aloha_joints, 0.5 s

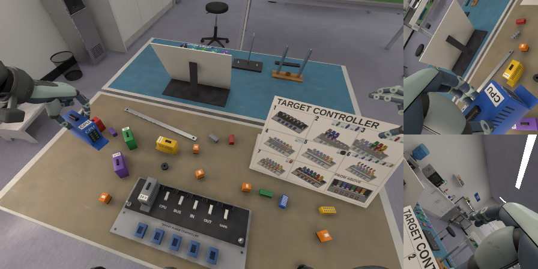R joints 147 116 77 119 59 -13 -94, 422 -422 1180, 61 22 -76, 71 26 65, 81, tips 13 -11 103, 20 89 104, 5 90 105, -9 34 56. L joints 163 66 51 116 72 -25 -68, 419 296 1172, -5 4 -100, -87 50 7, 28, tips 13 -16 104, 19 -57 105, 5 -58 105, -9 -36 47. Torso joints 767. Base. Head 0 53. Camera 127 0 1493, 61 0 -80, 0 -100 0
[2.838, 1.160, 0.882, 2.016, 1.256, -0.441, -1.181, 0.35, 0.013, -0.016, 0.104, 0.019, -0.057, 0.105, 0.005, -0.058, 0.105, -0.009, -0.036, 0.047, 2.570, 2.016, 1.343, 2.070, 1.025, -0.222, -1.649, 1.00, 0.013, -0.011, 0.103, 0.020, 0.089, 0.104, 0.005, 0.090, 0.105, -0.009, 0.034, 0.056, 0.767, 0.000, 0.000, 0.000, -0.002, 0.918]

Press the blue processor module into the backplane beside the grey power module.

[2.688, 1.086, 1.175, 2.256, 1.127, -0.577, -1.079, 0.17, 0.015, -0.040, 0.098, 0.018, -0.044, 0.101, 0.005, -0.047, 0.101, -0.008, -0.036, 0.047, 2.569, 2.016, 1.342, 2.069, 1.024, -0.223, -1.650, 1.00, 0.013, -0.010, 0.103, 0.019, 0.089, 0.104, 0.005, 0.090, 0.105, -0.009, 0.034, 0.056, 0.767, 0.000, 0.000, 0.000, -0.002, 0.917]
